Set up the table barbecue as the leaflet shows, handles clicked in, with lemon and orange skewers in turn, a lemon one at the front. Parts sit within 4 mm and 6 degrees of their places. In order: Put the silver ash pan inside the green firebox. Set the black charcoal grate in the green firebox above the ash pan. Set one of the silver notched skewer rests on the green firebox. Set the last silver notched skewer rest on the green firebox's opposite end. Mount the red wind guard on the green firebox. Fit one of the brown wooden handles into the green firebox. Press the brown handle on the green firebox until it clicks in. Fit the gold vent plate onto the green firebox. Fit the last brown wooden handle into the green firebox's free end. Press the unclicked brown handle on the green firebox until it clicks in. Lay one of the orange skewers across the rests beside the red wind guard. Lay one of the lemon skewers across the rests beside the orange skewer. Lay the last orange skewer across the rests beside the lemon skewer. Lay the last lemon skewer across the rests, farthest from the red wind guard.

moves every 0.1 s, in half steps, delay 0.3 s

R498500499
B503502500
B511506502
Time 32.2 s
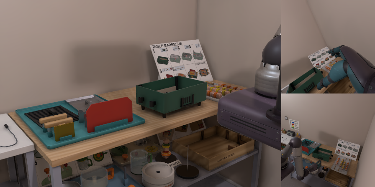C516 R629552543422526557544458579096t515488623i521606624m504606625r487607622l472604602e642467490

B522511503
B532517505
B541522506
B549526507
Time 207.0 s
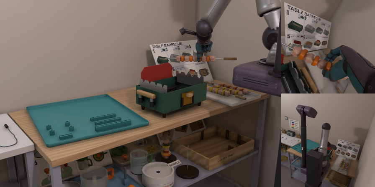C516 R572568648497595530525472593026t515526624i524566625m506566625r490542556l478542551e609452581

R445502471508456502500
R444508473506456501500
R440510476506454501500
R439516477508454502500
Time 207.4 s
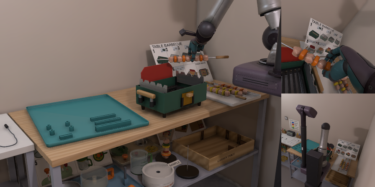C516 R562567642489594532499467595026t515526624i524566625m506566625r490542556l478542551e610451579

R440522480507454504500
R437528481507454504500
R435532484507454504500
R433540488509458505500t502520494i498490497m500493498
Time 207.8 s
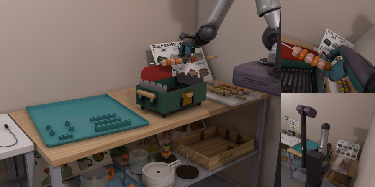C516 R550569638480593532473463589026t515526624i524566625m506566625r490542556l478542551e607453581

R434548493506462506500
R447546499504474505500
R463538503
R484520504
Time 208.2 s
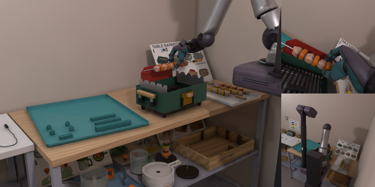C516 R537576635469591529448459575026t515526624i524566625m506566625r490542556l478542551e599460592

R495508501
hold
hold
R503506502498500503500
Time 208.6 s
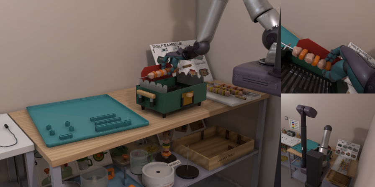C516 R530582635465590527443457570026t515526624i523566625m506567625r490542556l478542551e594465597

R502516504495498504500
R501524503495498504500
R501526503
R500524500
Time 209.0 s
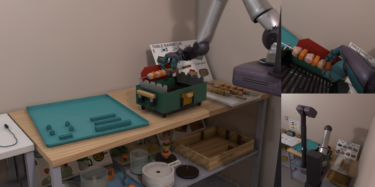C516 R530583635465590527443457570026t515526624i523566625m506567625r490542556l478542551e594466598

R502518501499500502500
R502510501
hold
hold
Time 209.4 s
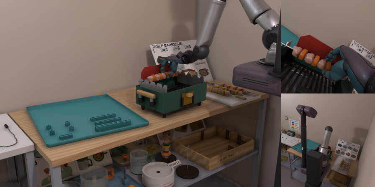C516 R529588636463590524443457570026t515526624i523566625m506567625r490542556l478542551e591470602

hold
Rt502510498i499495499m500496499
Rt500499500i500499500m500499500
Rt500498500i500502500m500502500
Rt500496500i500504500m500504500
Ri500504500m500504500
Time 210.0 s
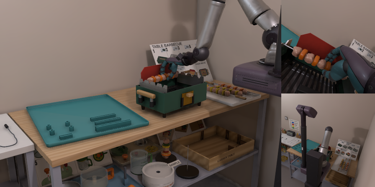C516 R529589636463590524443457570027t515525624i523567626m506567625r490542556l478542551e591471603

Ri500503500m500503500
Ri500502500r500499502l500499501
R503498499m500502500
Rm500503500l500500501
R504498498
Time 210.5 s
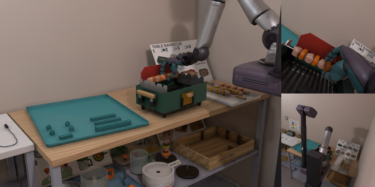C516 R529589636463590524443458571034t514521624i523571626m506570625r490542556l478542551e591471603

R505498496
hold
hold
Rm500499500
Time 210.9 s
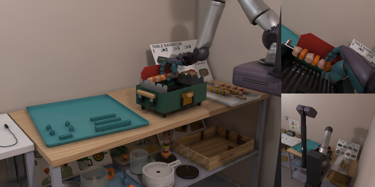C516 R529589636463590524443458571036t514521624i523572626m506571625r490541558l478541552e591471603

hold
hold
R503484499t501501500r500499508l501498508
R505464499
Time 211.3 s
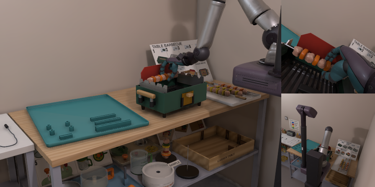C516 R529589635463590524443457571037t514521624i523572626m506573625r490541558l478541552e591471603

R520434491503498499500
R536418487504494498500
R563430500508482495500
R581456521511470490500
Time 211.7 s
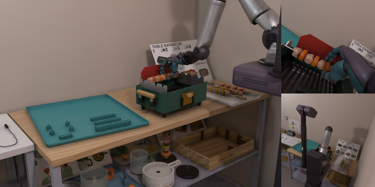C516 R529587635463590524443458571036t515521624i523572626m506572625r490540564l479539558e592469602

R593486540514462488500
R593502547515458486500
R594512549515458486500
R594516549514458488500
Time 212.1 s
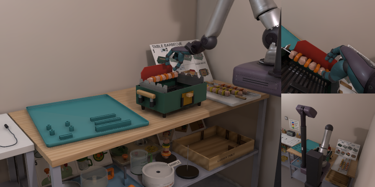C516 R538575635463590525436456563035t515522624i523572626m506572625r490540566l479539560e605459595

R593518547516456489500
R592520546516456489500
R592522546518456490500
R590524547518458490500
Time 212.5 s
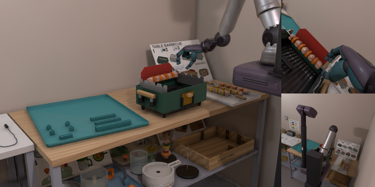C516 R554576644465590524419458541035t515522624i523572626m506572625r490540566l479539560e617459602

R592528548517458491500
R592530546517456491500
R592530546517456491500
R592532546517456491500
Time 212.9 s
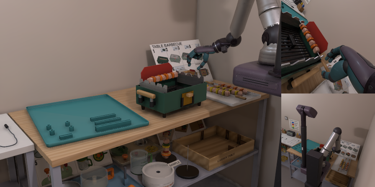C516 R570580653464590525409460514035t515522624i523572626m506572625r490540566l479539560e626462610

R593534547517458491500
R593536547519458492500
R592538548520458494500
R592540548520458494500
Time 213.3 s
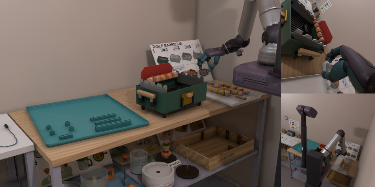C516 R586585661462589525408465485035t515522624i523572626m506572625r490540566l479539560e632469619

R592546548520458494500
R590552547519460495500
R580568541516464496500
R565582535514470497500
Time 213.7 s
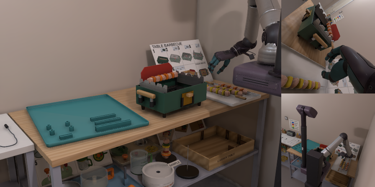C516 R602592670459588525414472458035t515522624i523572626m506572625r490540566l479539560e636478628

R540576519
R518558509505492499500
R504532500
hold
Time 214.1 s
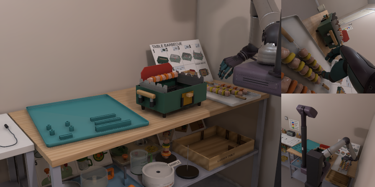C516 R617604678456586524425480437035t515522624i523572626m506572625r490540566l479539560e641492637

hold
hold
hold
hold
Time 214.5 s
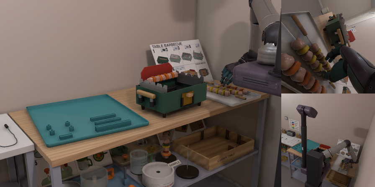C516 R619612679456586525427481434035t515522624i523572626m506572625r490540566l479539560e642499640

R499498497
R498498496
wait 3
R501506498500498500500
R501516498
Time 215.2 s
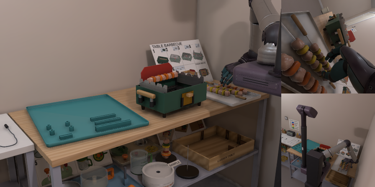C516 R619611679456586525427482434035t515522624i523572626m506572625r490540566l479539560e642499640

R501532498
R500542500
R500540500
R501532498
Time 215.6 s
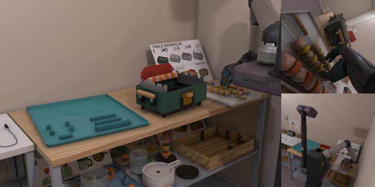C516 R619613679456586524428481433035t515522624i523572626m506572625r490540566l479539560e642500640

hold
Rt500499500
hold
R501504498498500499500t501503500i501496500m500496500
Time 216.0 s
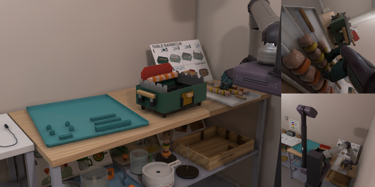C516 R619620679455586524428481433033t514524624i523571625m506572625r490540566l479539560e643505642

hold
Rt502499500i500495500m500496500
Rt502500500i500499500m499500500
Rt502507499i499496499m500497499r500500499l500500499
R501502498t503515497i499493498m500494498r500500497l500500497
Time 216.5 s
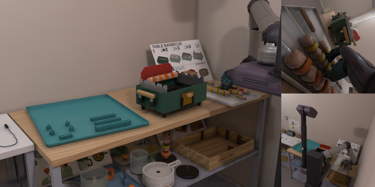C516 R619620679456587524428482433028t513526624i524569626m506569625r490540566l479539560e642506643

Rt503518495i499491497m500492497l501500497
Ri499490497r500500497
Rt503517495m500491497r500500497l501501498
Rl501500498
Rr500500497l500500498
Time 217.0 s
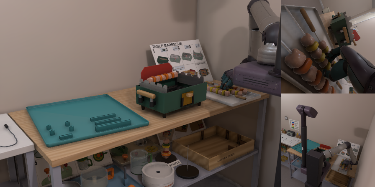C516 R619620679456587524428482433026t514527624i524568625m506568625r490540563l479539557e642506643

Rl500500498
R499498497r500501497l500500498
R499486497
R499468497r500501498l500501498
R499434497t501512498i499493499m499495499r499501498e500450481
R502404497t501514496i499492498m499494498e499428471
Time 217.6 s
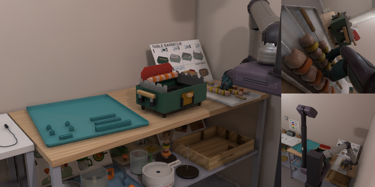C516 R619620679456587524428481434026t514527624i524568625m507568625r490541558l479540553e642506643

R499378497t501513497m499495499r500501499l500501499e494410459
R492370490500504500500t501516496m500494498r500502499
R473374479499512502500t501517495i499491498m500493498
R452386464498522503500t501518495
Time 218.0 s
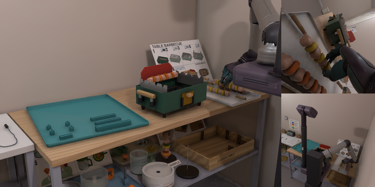C516 R619606679456587524428482434026t514527624i524568625m506568625r490542556l478541551e642495638

R430410449497534505500
R415436440499540506500
R408458435499544506500
R408470435499546506500
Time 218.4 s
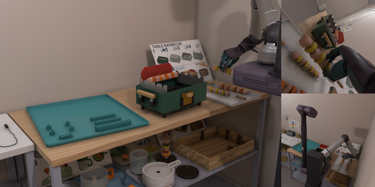C516 R614587676457586527422481440026t513527624i524567625m507568625r490543556l478541551e639481630

R410478436499546506500
R411482435499546506500
R411484435499546506500
R412486437500546507500
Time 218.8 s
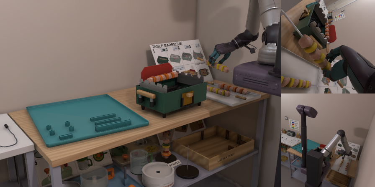C516 R598580665463585538410477464026t513527624i524567625m507568625r490543556l478541551e634467617

R413486439500546507500
R415488440500544507500
R417490441500544507500
R417492443501544505500
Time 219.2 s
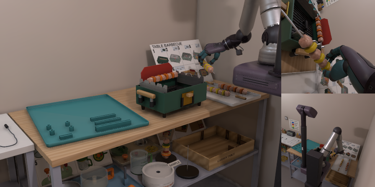C516 R582578655472584547404473490026t513527624i524567625m507568625r490543556l478541551e629459606

R421494445501544505500
R422496448503544507500
R422496448503546507500
R420498450503548507500
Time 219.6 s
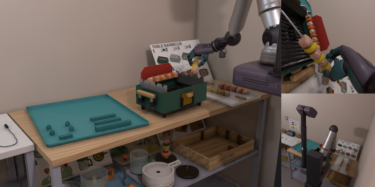C516 R567576645482583553406470516026t513527624i524567625m507568625r490543556l478541551e620456599

R419500449504548505500
R419504449504546505500t503518495e412526464
R420510450504544505500
R425518450504542505500
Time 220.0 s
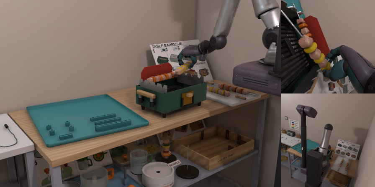C516 R553576637495582557415466540026t513527624i524567625m507568625r490543556l478541551e606457591

R445528460504532505500
R465532472
R487524487502508501500
R496512495
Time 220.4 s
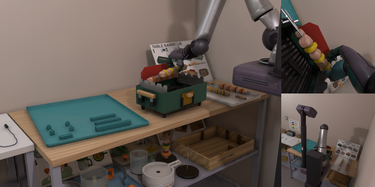C516 R540579628508581558429463560026t514527624i524567625m507568625r490543556l478541551e590462585

hold
hold
hold
hold
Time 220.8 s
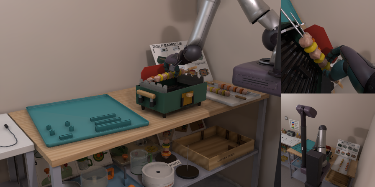C516 R536583625511580559433462564026t514527624i524567625m507568625r490543556l478541551e582468585

hold
R504496500
R505498503
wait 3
R502498501498502503500
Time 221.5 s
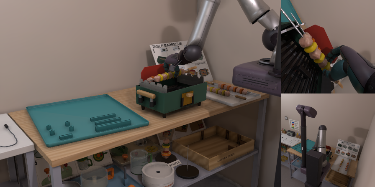C516 R536583626510580559433462564026t514527624i524567625m507568625r490543556l478541551e582468585

R501500503494502506500
R500512504493502508500
R500522504
R501528503
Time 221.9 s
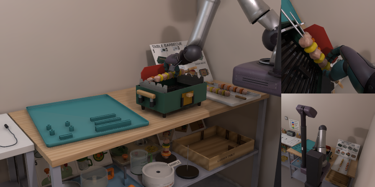C516 R536583626510581558433462564026t514527624i524567625m507568625r490543556l478541551e582468585

R501524503
R502514501
R503506499
hold
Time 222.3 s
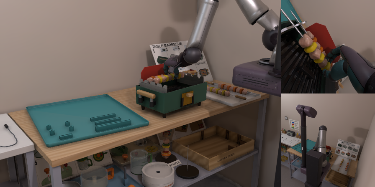C516 R536587627508582556435462566026t514527624i524567625m507568625r490543556l478541551e580470587

hold
R503500499t501509498i499495499m500496499
Rt501500500i500499500m500499500
Rt500498500i500502500m500502500
Rt500496500i500504500m500504500
Ri500504500m500504500
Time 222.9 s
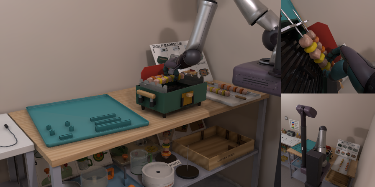C516 R536589627508582556435462566027t513527624i524568626m507568625r490543556l478541551e579472588

Rt500497500
Ri500502500m500500499r500499501l500500501
Rm500499500
R503498499i500502500r500500501
